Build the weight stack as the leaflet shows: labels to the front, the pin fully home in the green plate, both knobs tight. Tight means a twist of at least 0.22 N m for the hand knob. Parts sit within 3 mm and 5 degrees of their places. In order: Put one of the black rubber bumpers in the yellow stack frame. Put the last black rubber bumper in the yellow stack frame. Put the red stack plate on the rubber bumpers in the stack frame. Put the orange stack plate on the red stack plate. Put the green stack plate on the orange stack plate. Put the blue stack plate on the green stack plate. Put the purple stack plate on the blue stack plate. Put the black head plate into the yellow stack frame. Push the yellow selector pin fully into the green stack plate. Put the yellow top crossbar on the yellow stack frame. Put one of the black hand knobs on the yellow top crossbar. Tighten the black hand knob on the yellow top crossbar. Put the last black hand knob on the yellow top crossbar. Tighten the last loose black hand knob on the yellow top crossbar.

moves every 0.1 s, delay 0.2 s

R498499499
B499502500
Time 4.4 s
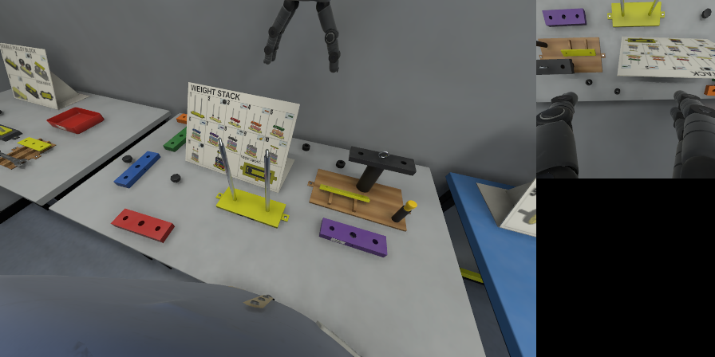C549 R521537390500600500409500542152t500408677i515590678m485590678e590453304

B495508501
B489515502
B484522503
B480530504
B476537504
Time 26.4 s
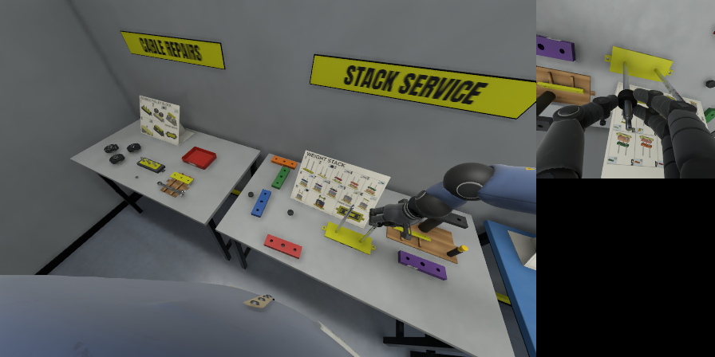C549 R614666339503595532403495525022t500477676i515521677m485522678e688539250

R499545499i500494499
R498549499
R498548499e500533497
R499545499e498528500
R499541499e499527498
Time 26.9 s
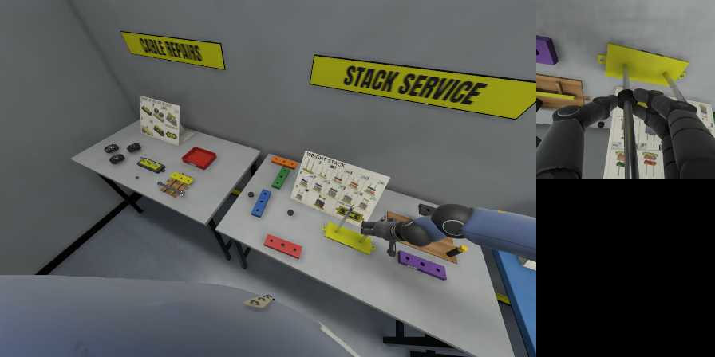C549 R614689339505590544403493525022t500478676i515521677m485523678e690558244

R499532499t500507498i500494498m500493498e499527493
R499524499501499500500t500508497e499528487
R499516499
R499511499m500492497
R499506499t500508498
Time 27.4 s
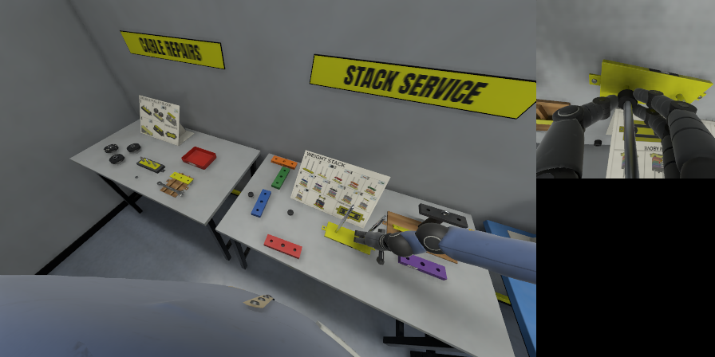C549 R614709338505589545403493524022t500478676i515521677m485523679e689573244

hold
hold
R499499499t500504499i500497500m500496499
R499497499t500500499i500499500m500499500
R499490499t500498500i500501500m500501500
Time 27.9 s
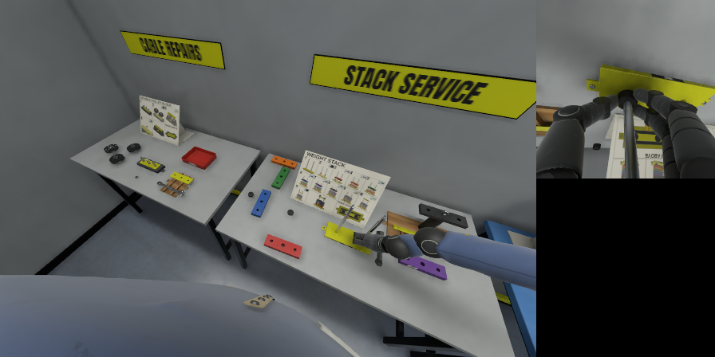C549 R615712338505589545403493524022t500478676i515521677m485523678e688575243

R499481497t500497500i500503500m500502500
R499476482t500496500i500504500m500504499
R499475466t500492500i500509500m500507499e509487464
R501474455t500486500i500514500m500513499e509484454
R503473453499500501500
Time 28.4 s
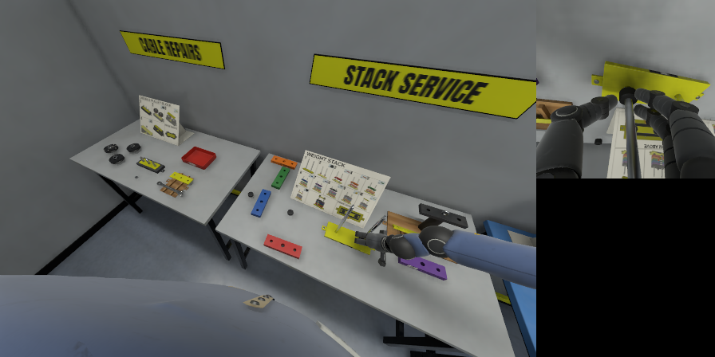C549 R615705335505589545403493524028t500474676i515525678m485526679e690572238

R505472454
R507471456498500501500
R512468461498500501500t500499500
R516467467497500501500
R520469479496500502500
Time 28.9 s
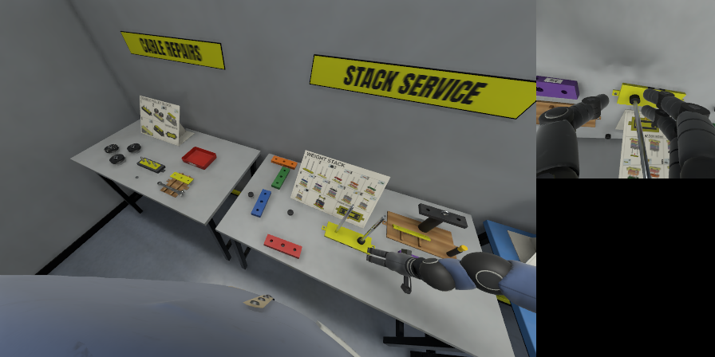C549 R618690310504590544403492524055t500461676i515538678m485538678e694564210

R524471493496500503500
R529475510496500503500e498483485
R532478524495500503500e501485505
R532482536494500503500e505489522
R530487543495500503500e504490532
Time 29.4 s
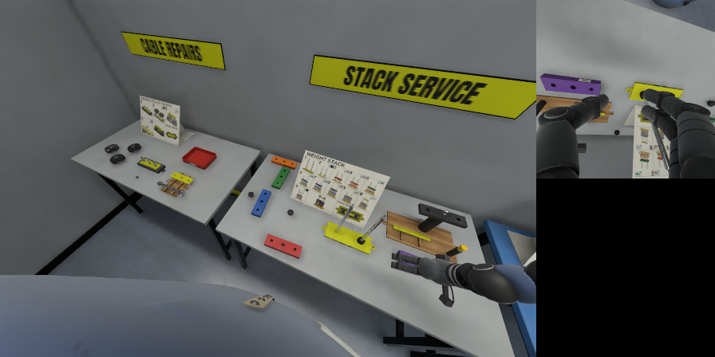C549 R631675303500592540404489524056t500460676i515538678m485539678e693555188

R529491547496500502500e504489539
R526493548496500502500
R523495549496500502500
R521497549497500501500
R520498550498500501500e498494547
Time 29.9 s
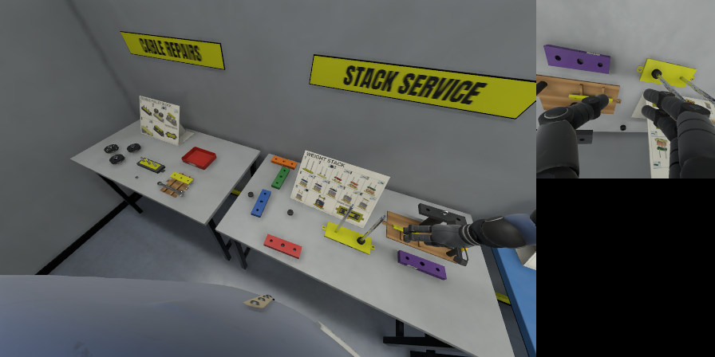C549 R647669326494595532404485525056t500460676i515538678m485539678e694549206

R519500550497500501500e496495550
R517501551497500501500e493499553
R516503551497500500500e491501553
R515503552497500500500e488500556
R513505551497500500500e485503557
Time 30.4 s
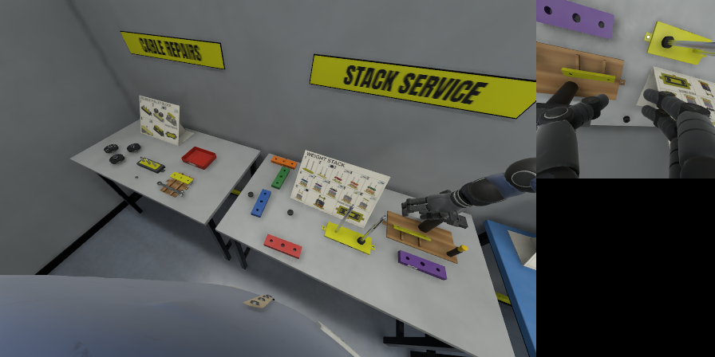C549 R658669354489596525405483525056t500460676i515538678m485539678e692546234

R510506552497500499500e483505557
R508509551497500499500e479508559
R506512551496499498500e473510564
R503513551496499497500
R498518549495499496500e463528566
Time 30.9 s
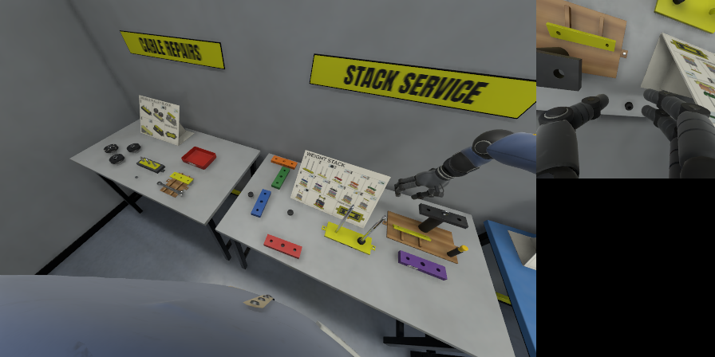C549 R666674383488598518405484526056t500460676i515538678m485539678e682547266

R495521546495500495500e459539562
R490528538494500494500e453541559
R488532530494500494500e450537555
R488534523495500494500e450536549
R490537515496500494500
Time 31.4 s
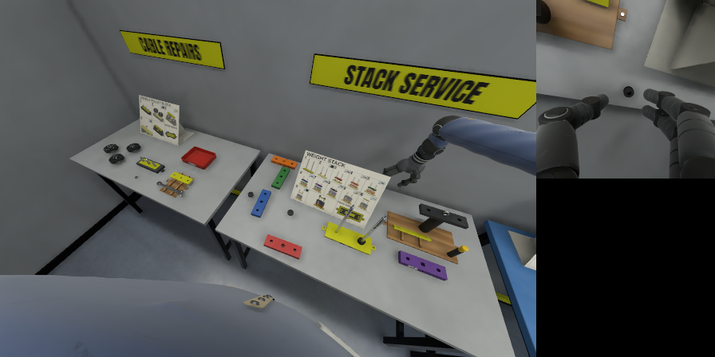C549 R665686408493599507404491525056t500460676i515538678m485539678e661561299

R492534508497500495500
R496525502
R498513499
hold
R499500498
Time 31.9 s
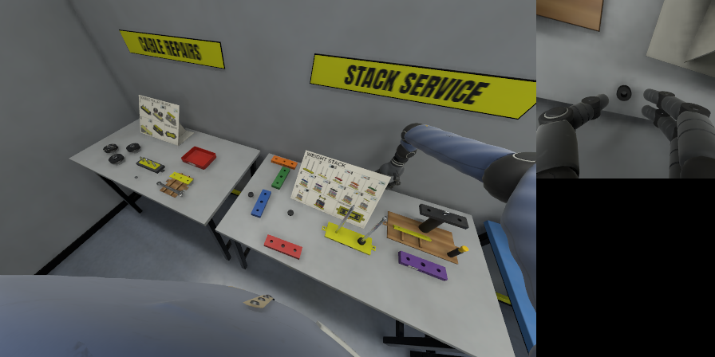C549 R661704416499600500403500526056t500460676i515539678m485539678e642576316

hold
hold
hold
hold
hold
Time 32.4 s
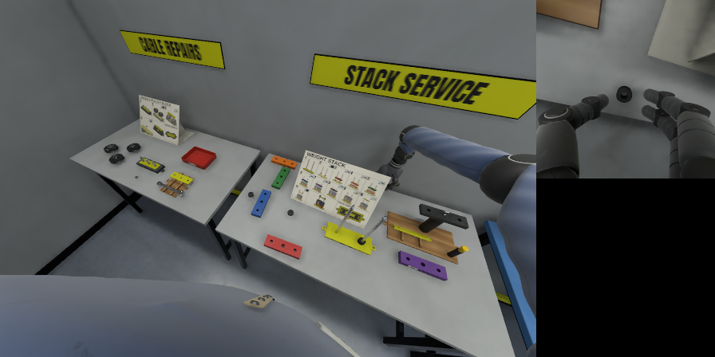C549 R661705416500600500403500526056t500460676i515539678m485539678e641577316

hold
R499498498
R499498497
hold
hold
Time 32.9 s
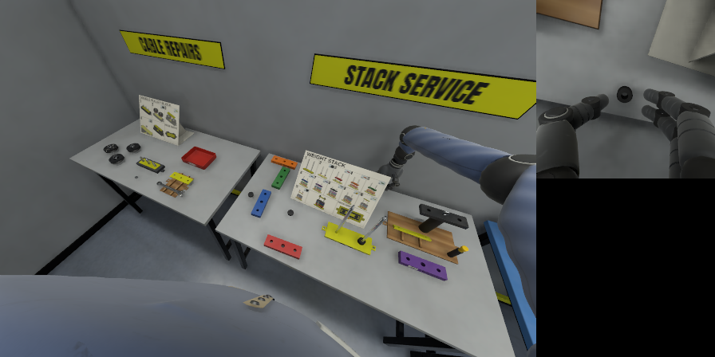C549 R662705416500600500403500526056t500460676i515539678m485539678e641576316

hold
R499504500t500508500i500492500m500492500
R501511501t500512500i500489500m500488500
R502516500t500512500i500489500m500488500
R501517500500499500500t500512500i500489500m500488500
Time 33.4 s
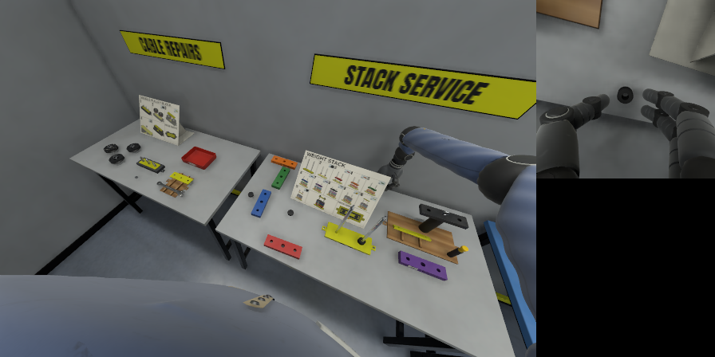C549 R662707416500600500403500526048t500464676i515535678m485535678e641577317

R499515499t500501500i500499500m500499500
R498509499t500504499i500497499m500497499
R498503498t500503500i500496500m500500501
Ri500496500m500501500
Rt500499500i500501500m500501500
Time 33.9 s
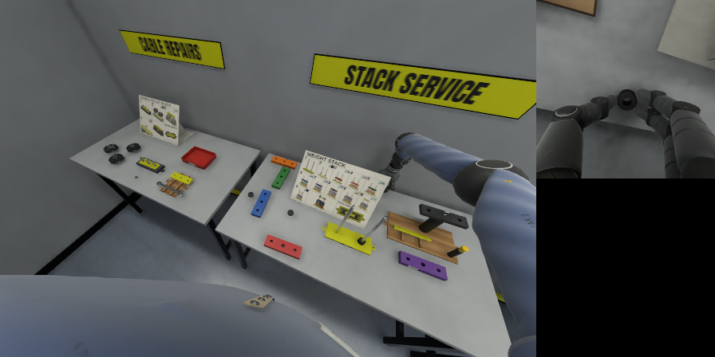C549 R663716417500600500403500525027t500476676i515525677m485525678e634584320

Rt500502499i500499499m500498499
Rt500505498i500496499m500495499
R498499498t500508497i500494498m500493498
Rt500506498i500496499m500495499
Rt500504499m500496499
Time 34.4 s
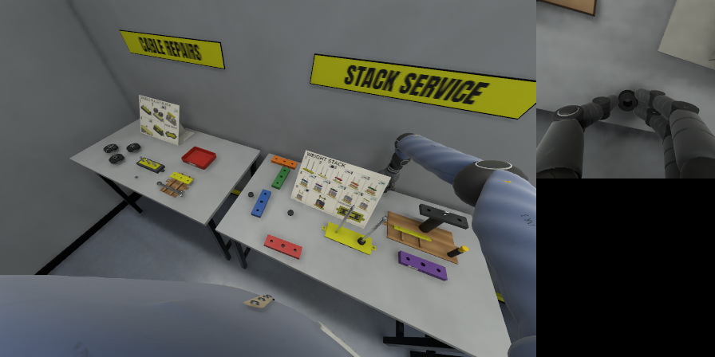C549 R663716417500600500403500525023t500478676i515524677m485524678e634585320

R498497497
R498490497
R498481498
R497472497
R496465496
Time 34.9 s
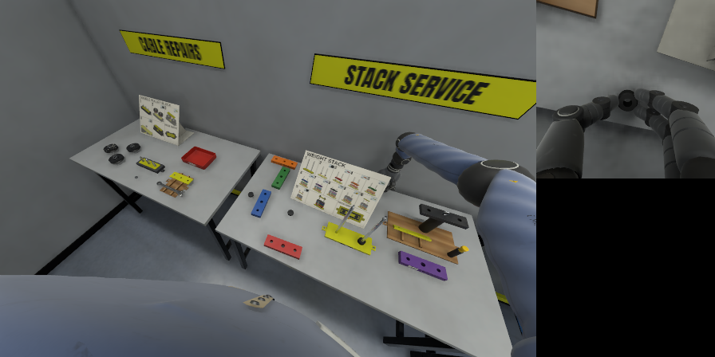C549 R663713417500600500403500525023t500478676i515523677m485523677e635584319

R494457494
R491450493t500506498i500496499m500496499e515470495
R489448492t500507498i500495499m500495499e513469495
R487448492t500508498e511470496
R485450492m500494499e508464497
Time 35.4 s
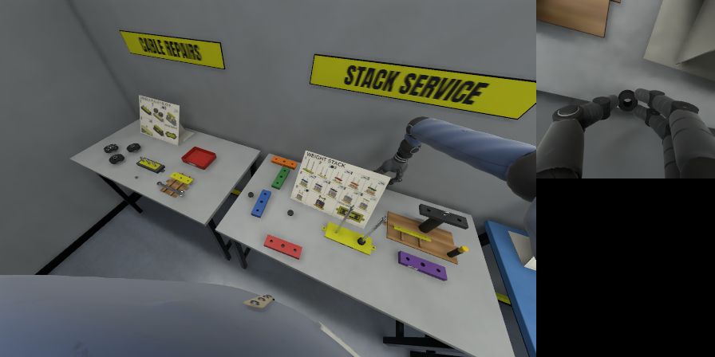C549 R660692415501600501403500525023t500478676i515523677m485523677e647569312

R484450491i500494498e505465497
R482449490i500493498m500493498e504464496
R481452488499501500500e503463496
R477454485e501461494
R475456483e500462492
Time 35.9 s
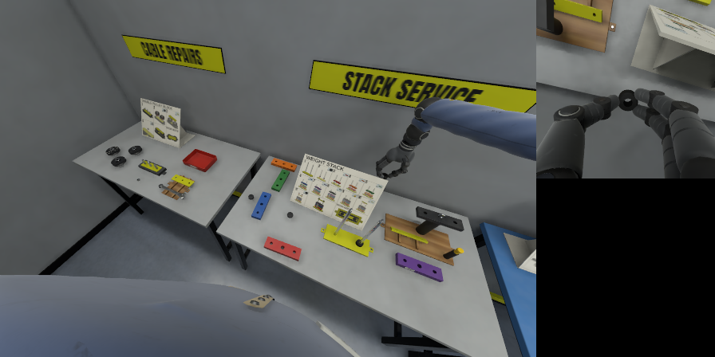C549 R652671410501600501403501525022t500479676i515523677m485523678e656554306

R473459480e502468490
R471459479e499463488
R468464475e499467489
R465467472
R464472471e502477489
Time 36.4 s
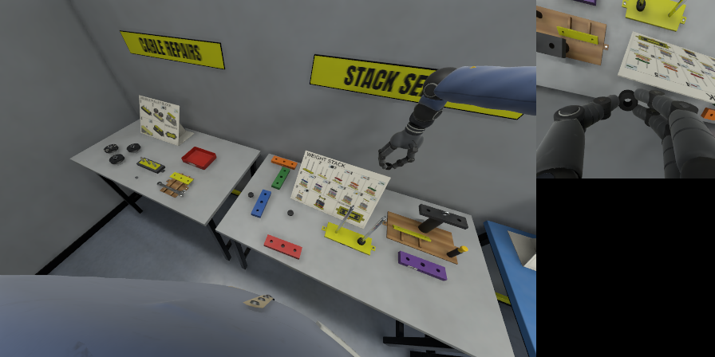C549 R638641399502600501403501526022t500478676i515523677m485523678e660524298

R463479469e498474491
R461484467e501482490
R461487466e504491490
R461491465e505496491
R461495464e504499493
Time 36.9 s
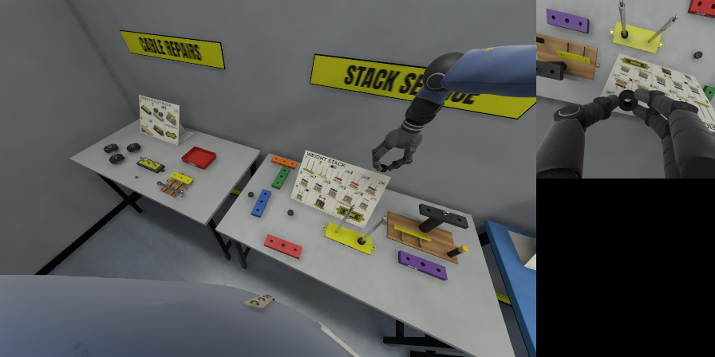C549 R618630382502600501403501526022t500478676i515523677m485523678e662510289

R461499464e504500494
R461503465e503503497
R462507465e503506499
R466510467e503508501
R473512474e503510502
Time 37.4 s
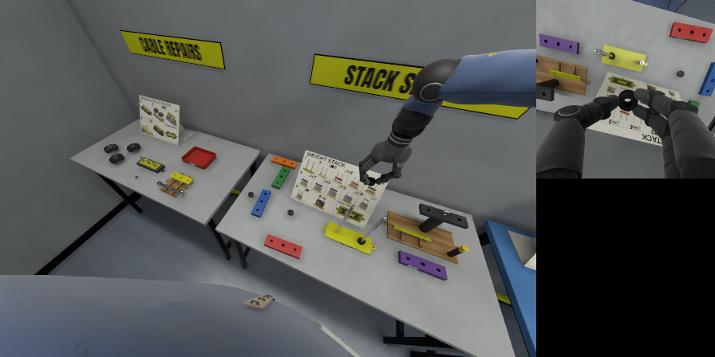C549 R598629362501600501403501526022t500478676i515523677m485523678e664507285

R480514481e503512503
R489514490t500506498i500495499m500495498e502511503
R495511497t500505498i500496499
R497506499500500501500m500496499
hold
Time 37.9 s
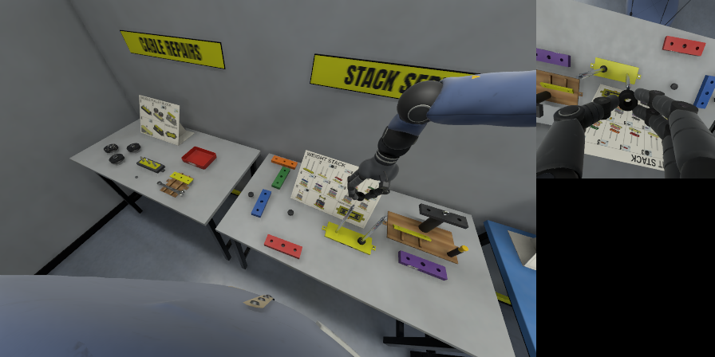C549 R588637352501600500403501526022t500478676i515523678m485523678e664511287

hold
hold
hold
hold
hold
hold
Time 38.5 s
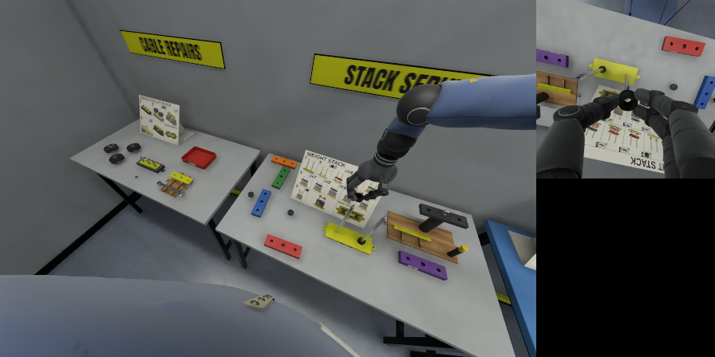C549 R588638352500600500403500526022t500478676i515523678m485523678e665512287

R499499500
R498499501
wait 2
R499499499
R499500499
R499506499
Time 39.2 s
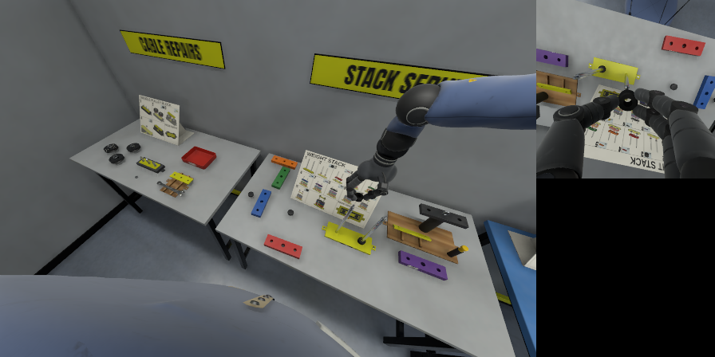C549 R588638352500600500403500526022t500478676i515523678m485523678e664512288

R498513499
R498517499
R499517499
R499515499e501509503
R499511499
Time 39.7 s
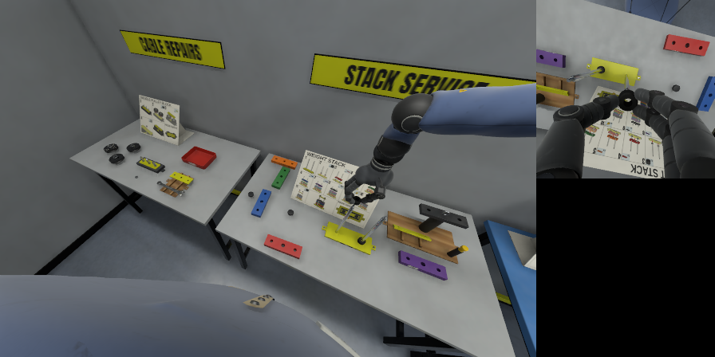C549 R588644352500600500403500526022t500478676i515523678m485523678e665516289

R498508499
R498508499
R498508499
R498509499
R499508499
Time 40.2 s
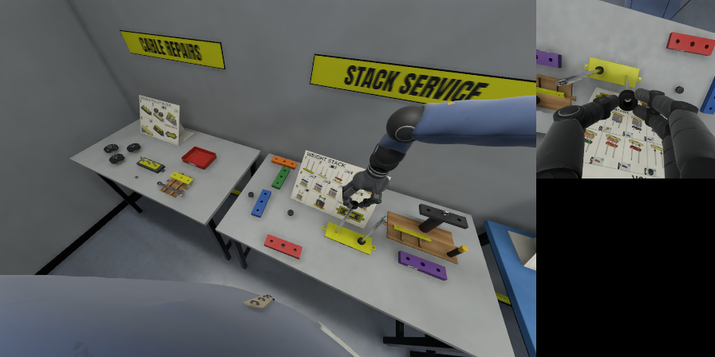C549 R588651352500600500403500526022t500478676i515523678m485523678e665521291

R499506500
hold
R498500499
hold
hold
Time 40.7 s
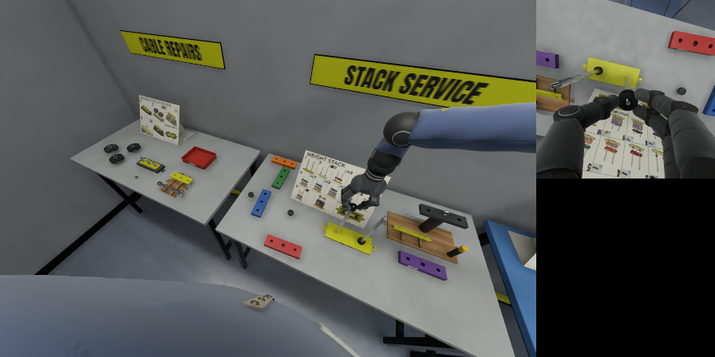C549 R588655352500600500403500526022t500478676i515523678m485523678e665524292

R499505499505500499500
R499511498510500499500
R499516496514500499500
R499518496517499498500e516520482
R498519496519499498500m500494498e515524482
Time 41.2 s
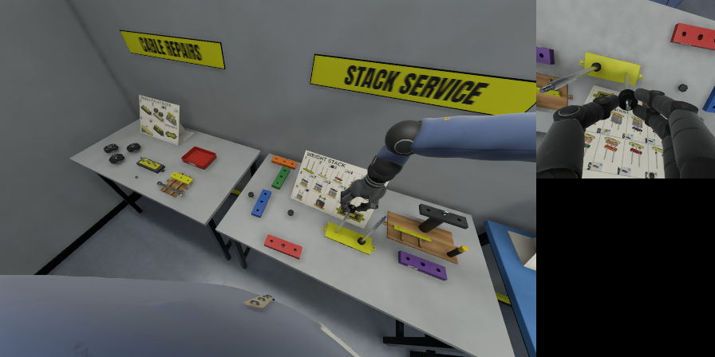C549 R588659351501600510403498526022t500478676i515523678m485523678e667526290

R498520496518500498500t500506498i500495499e516529481
R498524496517500498500i500494499m500493498e516535480
R498529497514500499500t500507498e515540482
R499538498509500499500e510544485
R499545498e506542492
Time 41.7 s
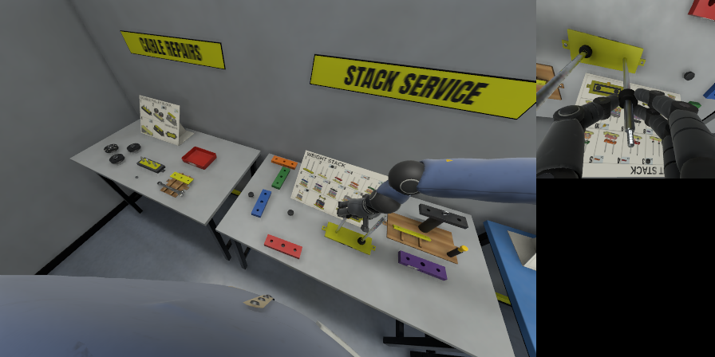C549 R588671351504591540403493524022t500478676i515523677m485523678e674539282

R499548499e504540494
R499548499e502540493
R498546499e501537494
R498541498
R499532498e503533487
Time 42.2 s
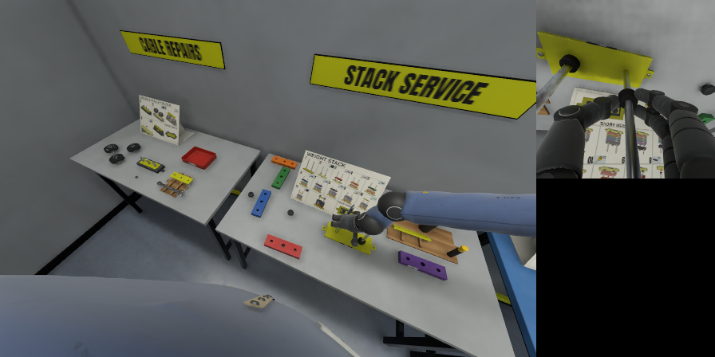C549 R588696350505589545403493524022t500479676i515523678m485523678e675561280

R499523499e505532482
R499516498e504523485
R499511498e502512492
R499506499e502506495
hold
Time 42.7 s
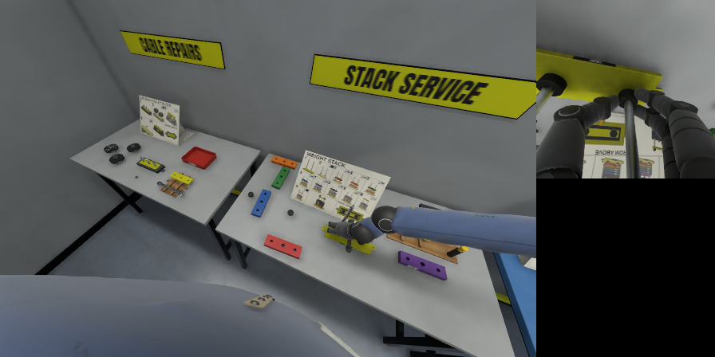C549 R588711350505589545403493524022t500479676i515523678m485523678e675577277

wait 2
Rt500503499i500497499m500496499
R499498499t500499500i500499500m500499500
R499491499t500498500i500502500m500502500
R498484498t500497500i500503500m500503500
R495483493499498499500t500497500i500504500m500504500
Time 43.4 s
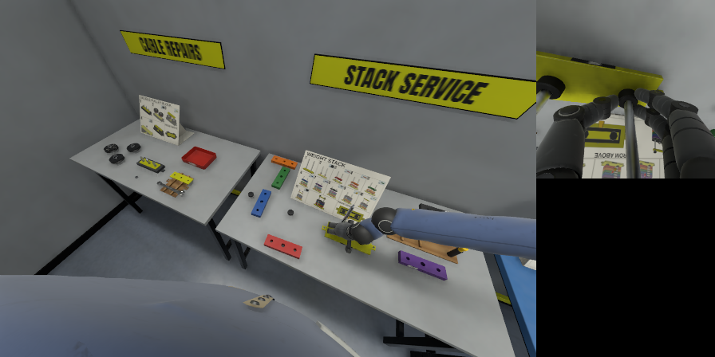C549 R588711350504589545403493524023t500478676i515524678m485523679e675578276

R490487486499495497500t500492500i500508500m500507500
R482490479498490495500t500484500i500515500m500514499e495492510
R475490473497485492500t500477500i500521500m500521499
R470489471496480489500t500474500i500525500m500525500
R468489471495476487500t500473500i500527500m500527500e478489539
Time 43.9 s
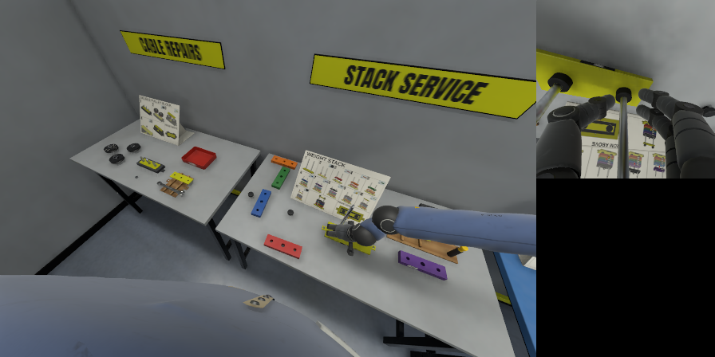C549 R583705344504590544401497515042t500468677i515533678m485532678e675574278

R470489474494474487500t500475500i500526500m500526500
R471489478494473487500t500483500i500519500m500519500
R475490482494473487500t500487499i500510499e478503528
R477491485494473488500e479505523
R479492487494473488500t500496500e476496529
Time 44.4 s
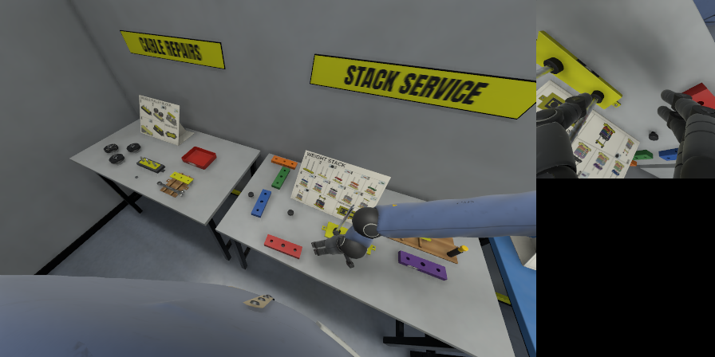C549 R568699329505592540406518470119t500430677i515571679m485570679e663568297

R480491491495472488500t500500501m500501499e474490530
R480492493495473489500t500501500e476489527
R481493494494473490500e478489522
R483493496494472490500e481489518
R484493497495472491500e483489515
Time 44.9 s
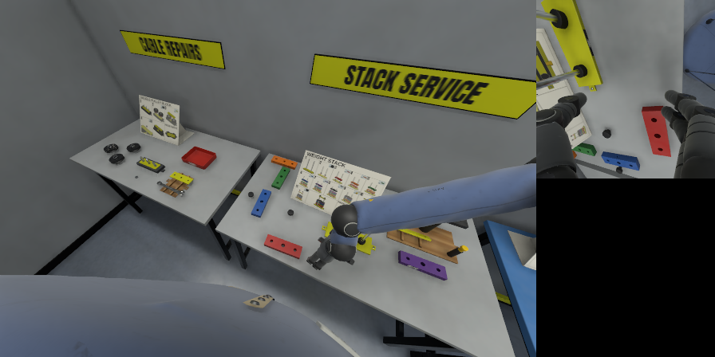C549 R558695322506594534441531425128t500424677i515574678m485574678e649567312

R485494498495472491500e485491513
R486494499495473491500e486492512
R486494500495473492500e489492509
R486496500495472493500e492493506
R487495501496471493500e491492505
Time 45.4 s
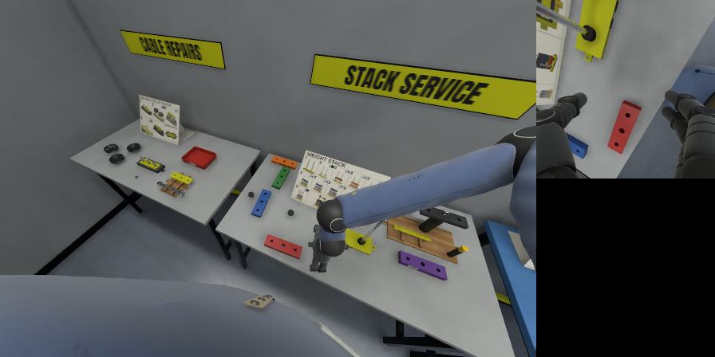C549 R550692321506596528495529404128t500424676i515574678m485575678e638561323

R487495502496471493500
R487496503495472493500
R488497503495472494500
R488498503496472494500
R488498503496471494500e492494505
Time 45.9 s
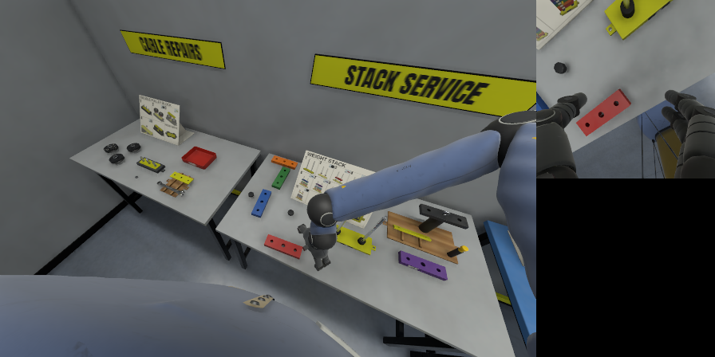C549 R543690322506597524550517415128t500424676i515574678m485575678e630556328

R488499504496471495500e494492504
R488499504496471495500e495495503
R488499504495471495500e495495504
R487499504495471496500
R487502503496472496500
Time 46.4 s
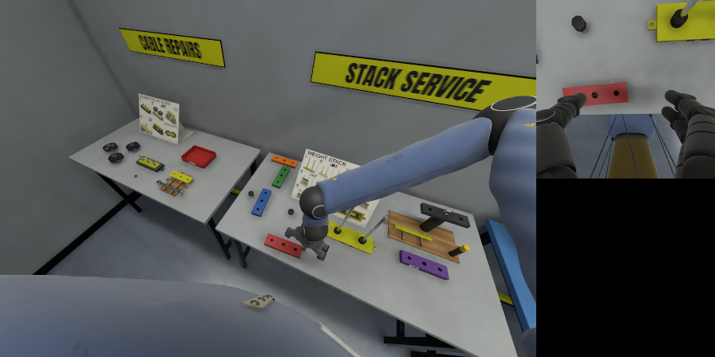C549 R537688324505598519589504455128t500424676i515574678m485575678e624552332

R488501504496471496500
R487502504496471497500
R487502504496471497500
R487503504496471497500e491497504
R486504504496471498500e491497505
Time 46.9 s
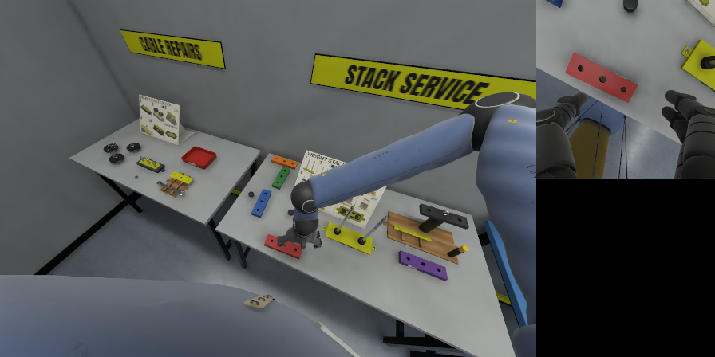C549 R531691326504599513599495511128t500424676i515575678m485575678e618551335

R485505503496471498500
R486506502497471498500
R486507502497471499500
R485509502496471499500
R485512501496472499500e486504507
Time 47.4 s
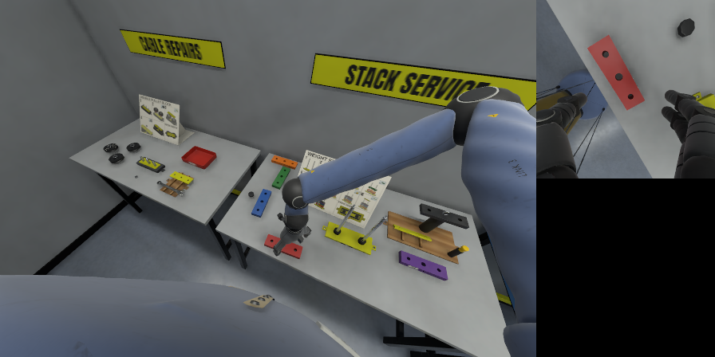C549 R524694328503600508577493563128t500424676i515575678m485575678e610550339

R485514500497475500500
R489513500498483500500
R494510499499491500500
R496505499
R498501499
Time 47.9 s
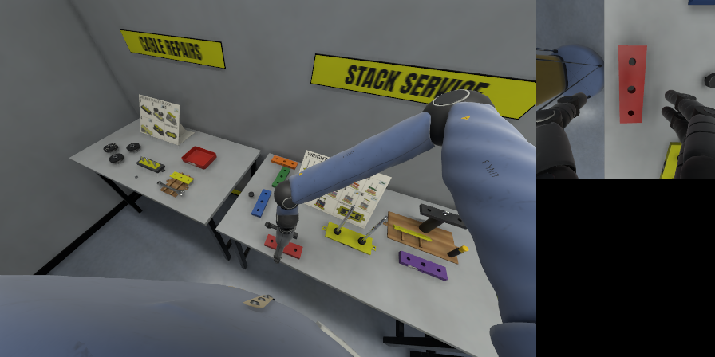C549 R517701328502600503539497592128t500424676i515575678m485575678e602553342

R499499499500500500500
hold
hold
R498507498
R497515497
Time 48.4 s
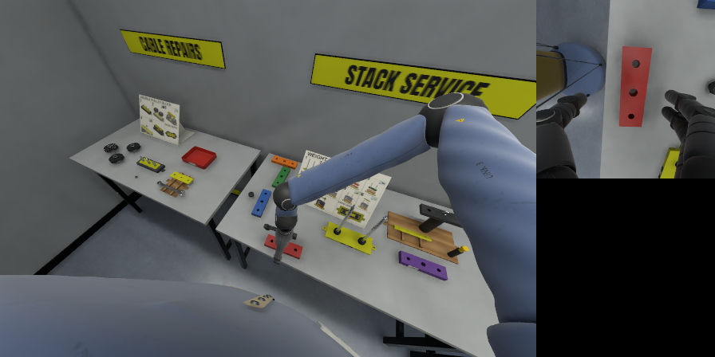C549 R516703328501600503536497593128t500424676i515575678m485575678e602554342

R497518497
R498518498501499500500
R499516499
R499512498
R499506499
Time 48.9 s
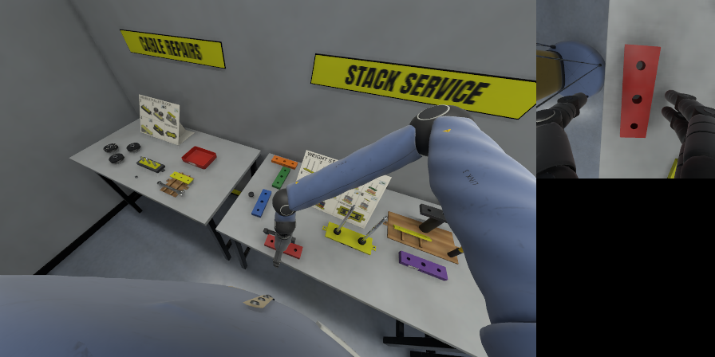C549 R516711327501600503535496594128t500424676i515575678m485575678e600561342

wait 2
Rt500501501
Rt500518507i500494504m500494504
Rt500551510i500473510m500473510
Rt500580502i500453511m500453512
Rt500596481i500445507m500444507
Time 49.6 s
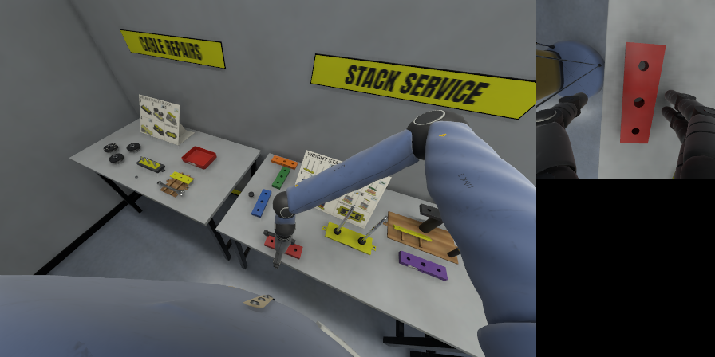C549 R516714327501600504535496594123t500428679i515574679m485574679e600564342

Rt500583472i500456502m500456502
Rt500577468i500470499m500473499
Rt500578464i500470498m500471499
R500501503t500579458i500459498m500462499
Rt500580454i500455498m500453497
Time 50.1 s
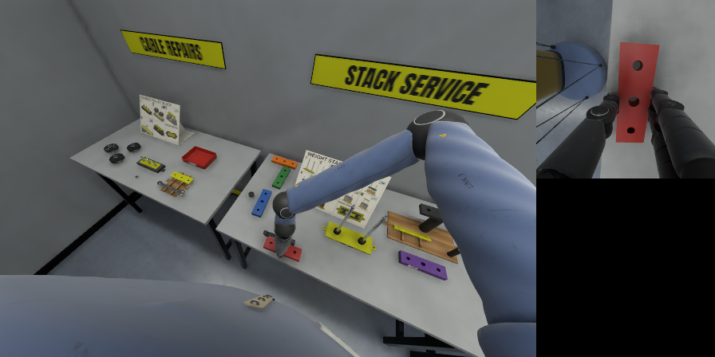C549 R515713327501600503535497594049t500480689i515552691m485552691e601564343

Rt500582450i500446496m500447496
R499500500t500581451i500442495m500442495
R499493500t500582449i500438493m500437492
R499484500500501499500t500583448i500433491m500433491
R501475501500503499500t500585446i500429489m500429488
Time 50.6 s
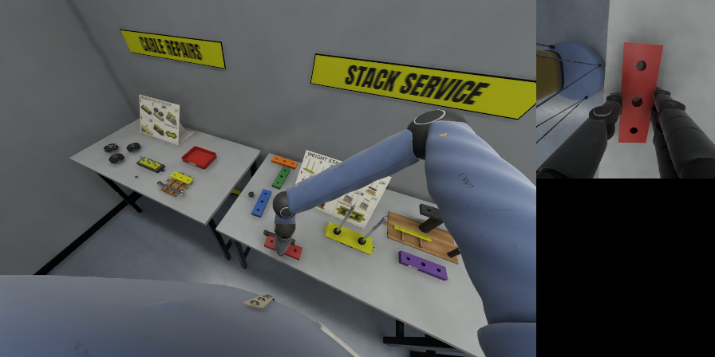C549 R515713327501600504535496594049t500484689i515556691m485555691e600564342

R503470500501507500500t500584447i500426487m500425486
R508468500501515500500t500589443i500425485m500424483
R513465502500522500500t500591443i500427484m500426482e521474493
R515463503500526501500t500594442i500429483m500428482e526473490
R516462503501528501500i500431482m500429481
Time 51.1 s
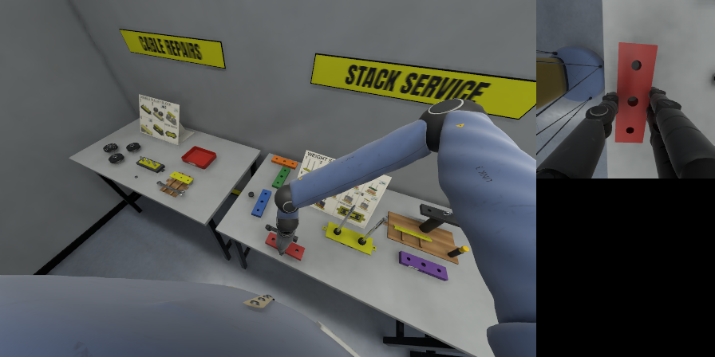C549 R518703327501600503547497588049t500475690i515547692m485546692e605556340

R515461503501529501500t500597440i500430482
R515461503500529500500t500598440
R515460504500529500500t500599439i500431481
R514460504500529500500t500599438
R515460503500529500500t500600438e523470483
